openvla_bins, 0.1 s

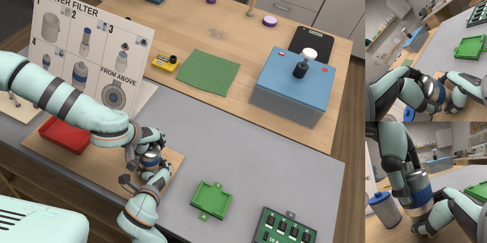R -90 123 849, -42 -30 86, 89 -30 34, 44, tips 13 7 105, 18 62 105, 4 64 105. L -87 83 795, -10 62 78, -73 49 -48, 55, tips 13 -5 104, 18 -73 106, 4 -72 106. Base. Camera 778, 10 -62 -78

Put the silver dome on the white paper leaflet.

128 128 128 128 128 128 93 128 128 128 128 128 128 128 128 128 128 128 128 132 101 96 124 128 118 126 128 134 128 128 131 128 128 128 128
